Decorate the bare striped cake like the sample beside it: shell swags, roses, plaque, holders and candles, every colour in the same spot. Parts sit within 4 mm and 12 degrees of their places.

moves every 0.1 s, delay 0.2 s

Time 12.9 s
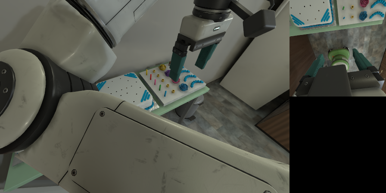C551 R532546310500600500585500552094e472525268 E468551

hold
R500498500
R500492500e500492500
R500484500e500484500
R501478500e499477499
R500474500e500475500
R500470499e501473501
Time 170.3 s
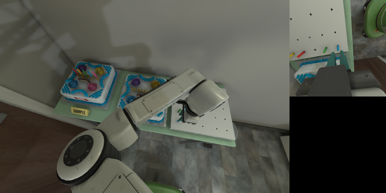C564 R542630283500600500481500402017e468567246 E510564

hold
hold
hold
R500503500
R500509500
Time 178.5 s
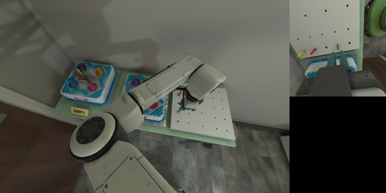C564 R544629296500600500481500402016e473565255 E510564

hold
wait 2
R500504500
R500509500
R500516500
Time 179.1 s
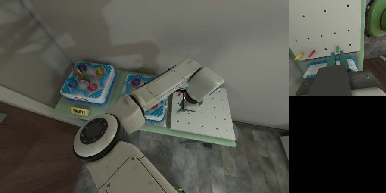C564 R545631296500600500481500402016e474565254 E510564

R500521500
R500522500
R500517500
R500509500
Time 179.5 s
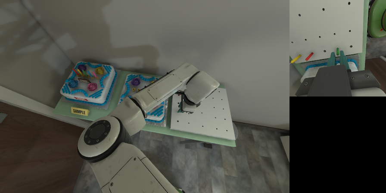C564 R545638297500600500481500402016e475569253 E510564

R500504500
hold
hold
hold
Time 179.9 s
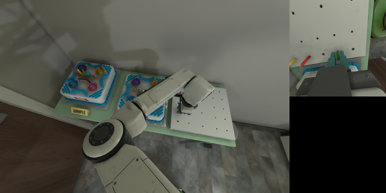C564 R545642297500600500481500402016e476570253 E510564

R500500500500500500492
hold
hold
hold
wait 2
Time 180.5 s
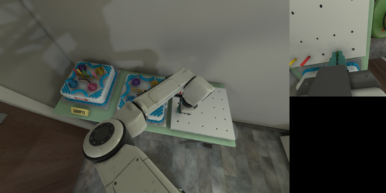C564 R545642297500600500481500402008e476570253 E510564

R500498499
R500496499
R500490500
R500484500
R497477502
R491472505
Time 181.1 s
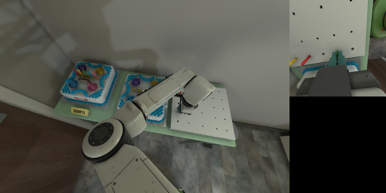C564 R545639296500600500481500402008e475569253 E510564

R482468509
R472464514e484474497
R465462518
R461463521
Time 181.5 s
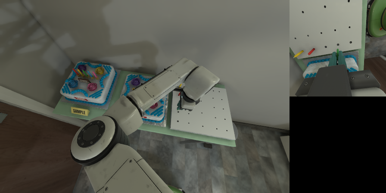C564 R540627299500600500481500402008e470561253 E510564

R460465521
R458467522
R456471523
R454476524e491479495
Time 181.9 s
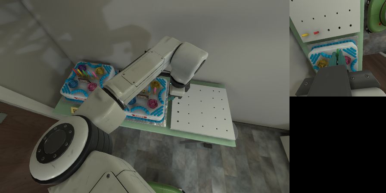C564 R523612308500600500481500402008e464551250 E510564

R455484523e493483496
R457494523e496490497
R464508519
R475522513
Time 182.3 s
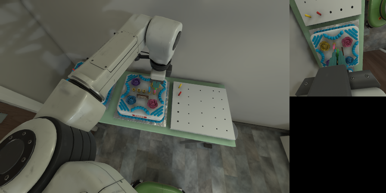C564 R505604318501600500481500402008e461545248 E510564

R486529507
R494525503
R499516501
R500508500
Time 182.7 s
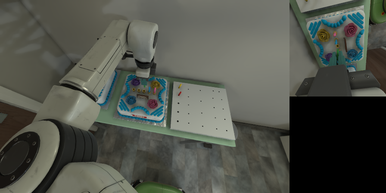C564 R495613323501600499481499402008e462549248 E510564

hold
hold
hold
hold
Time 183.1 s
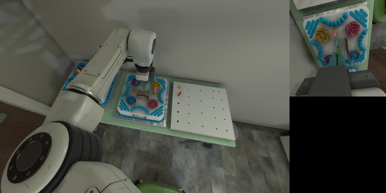C564 R495616323500600500481500402008e462551248 E510564

R500503499
R500508499
R500512500
R500512500
R500512500
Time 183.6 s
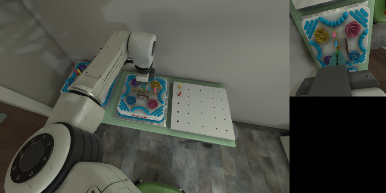C564 R495619323500600500481500402008e463552247 E510564

R500511500
R500509500
R500507500
R500504500
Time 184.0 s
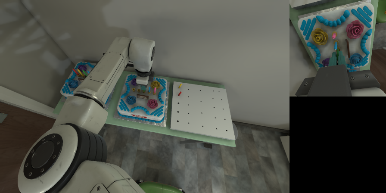C564 R495624323500600500481500402008e464555247 E510564

hold
hold
R500500499500500500508
hold
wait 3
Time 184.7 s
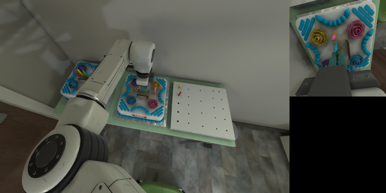C564 R495625323500600500481500402008e464556247 E510564

hold
R500499500
R500497500
R500494500e498494501
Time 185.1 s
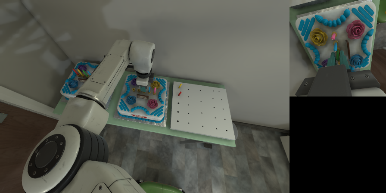C564 R495625323500600500481500402016e464556247 E510564

R500487500e497490501
R500480500
R502475501
R506475501
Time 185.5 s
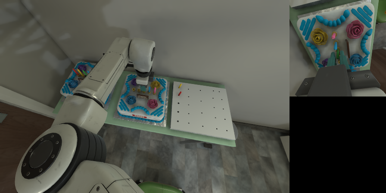C564 R495621323500600500481500402016e463552247 E510564

R516481504
R528489507
R540496510e515498523
R548501512e520500527
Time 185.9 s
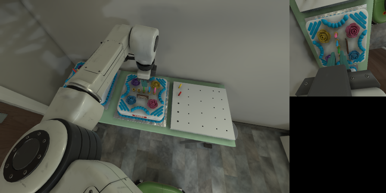C564 R500612324500600500481500402016e464549251 E510564

R551506513e525504529
R551510513e527505528
R550513513
R549515512
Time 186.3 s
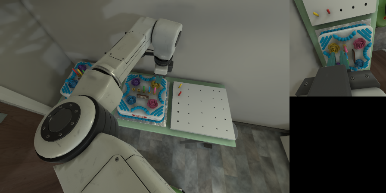C564 R524610332500600500483500401016e480546265 E510564

R549517512
R547519512
R542521510
R535522509
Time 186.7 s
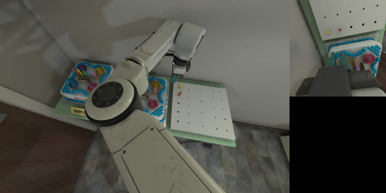C564 R540620334500600499481499402016e488554273 E510564

R522521506
R511518503
R502510501e503502501
R501504499
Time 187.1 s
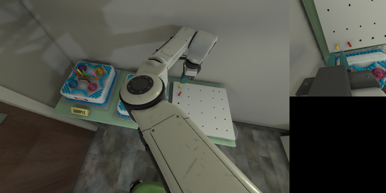C564 R552629337500600499481499402016e497559277 E510564

R500500500
hold
hold
R500503499
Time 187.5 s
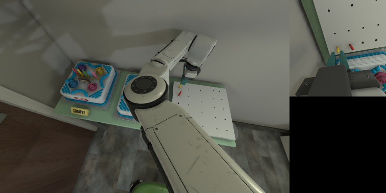C564 R557627341500600500483500401016e504555280 E510564

R500508499
R499517500
R500522500
R500522499
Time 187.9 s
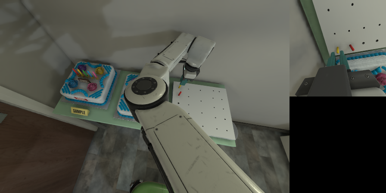C564 R557631341500600500483500401016e504557279 E510564

R500517500
R500509500
R501504500
hold
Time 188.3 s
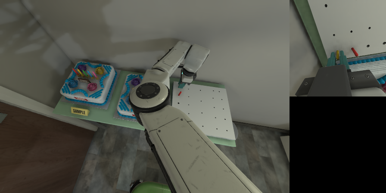C564 R557638341500600500483500401016e506561278 E510564

R500500500
hold
hold
R500499500500500500492
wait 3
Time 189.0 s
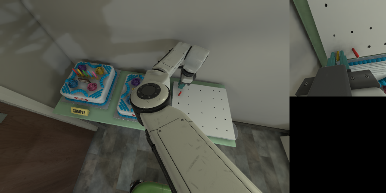C564 R557638341500600500483500401016e506561278 E510564

hold
hold
R500499499
R500496499
R500491500
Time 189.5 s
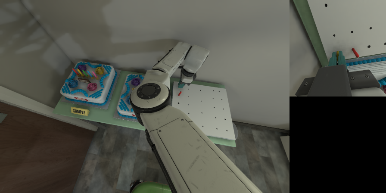C564 R557638341500600500483500401008e506561278 E510564

R500485500
R497478499
R491470498e486483500
R481465497e479480496
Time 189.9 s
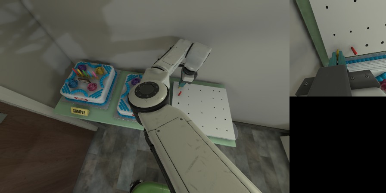C564 R557633341500600500483500401008e504558279 E510564

R469464494e471480490
R461465492500500500500
R456467490
R454469490
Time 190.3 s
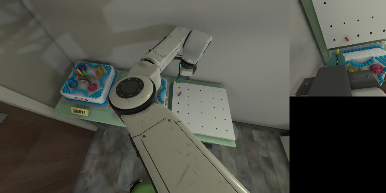C564 R541622335500600500481500402008e487554272 E510564

R452472490
R451475490e470485476
R450478490e472486475
R448481489e474488474
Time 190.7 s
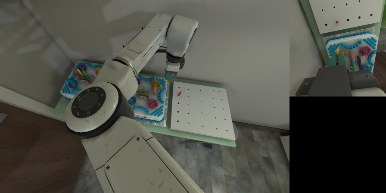C564 R526606334500600500483500401008e480545265 E510564

R447485489e476490473
R449492489e479493474
R453500490e484498478
R463512492e489503482
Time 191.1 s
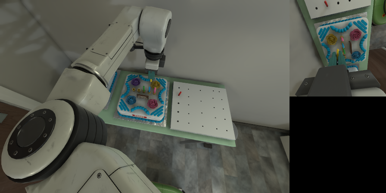C564 R499604327500600500481500402008e463544252 E510564

R476522495e496510490
R488527498
R497524499
R500515500
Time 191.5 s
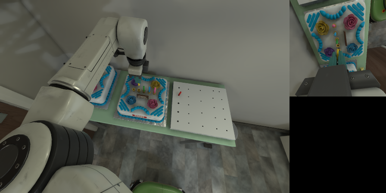C564 R488611324500600500481500402008e461548247 E510564

R500507500
hold
hold
hold
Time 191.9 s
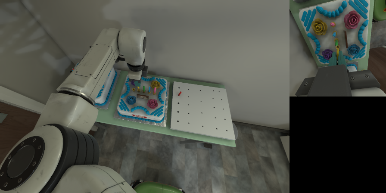C564 R488616324500600500481500402008e461550246 E510564

hold
R500503500
R500508500
R501512500
R501513500
R500512499
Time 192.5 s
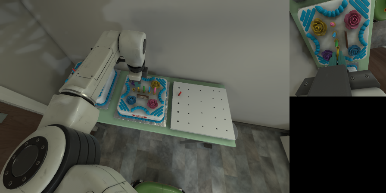C564 R488619325500600500481500402008e462552247 E510564

R500510499
R500509500
R500508501
hold
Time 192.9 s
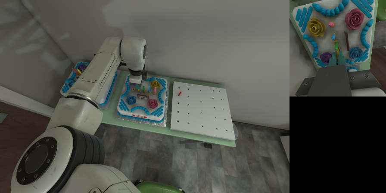C564 R488623324500600500481500402008e463554246 E510564

hold
hold
R500500499500500500508
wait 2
R500500500
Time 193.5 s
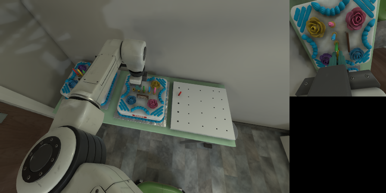C564 R488624324500600500481500402012e463555246 E510564

R500498500
R500496500
R500490500
R500481500e496487501
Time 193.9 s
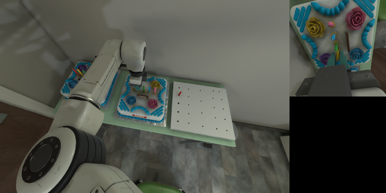C564 R488624324500600500481500402016e463555246 E510564

R502476500
R504476500
R513480500
R527485500
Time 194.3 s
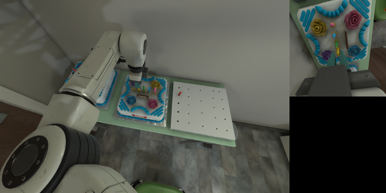C564 R489615324500600500481500402016e461550247 E510564

R540492499
R549497499e512500518
R554501500
R556503500
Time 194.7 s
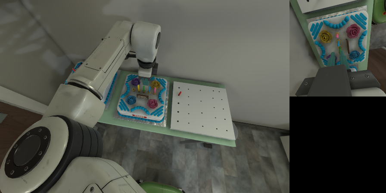C564 R503611324500600500481500402016e464549251 E510564

R555507499
R554509499e523506524
R554513499
R553517500
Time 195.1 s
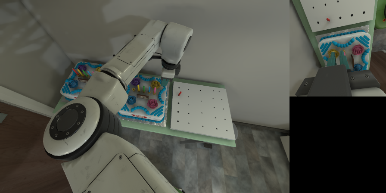C564 R526614324500600500481500402016e473551261 E510564

R548523500
R540528500
R527528499
R514524499
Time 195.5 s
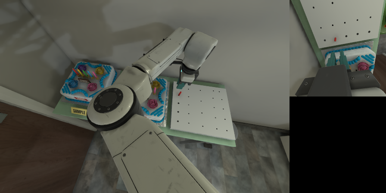C564 R546623324500600500481500402016e484557269 E510564

R505516500
R501508500
hold
hold
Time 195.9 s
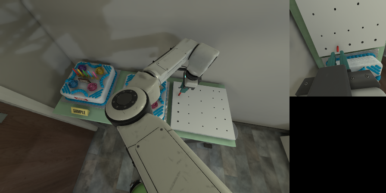C564 R550631323500600500481500402016e488562270 E510564

R500500500
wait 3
R500503500
R500508500e501501500
R500517500e503505500
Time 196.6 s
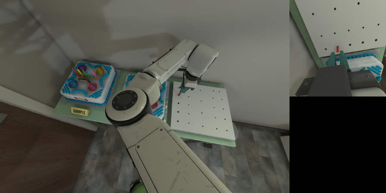C564 R550631324500600500481500402016e488562269 E510564

R500522500
R500522499
R500516500
R500510500
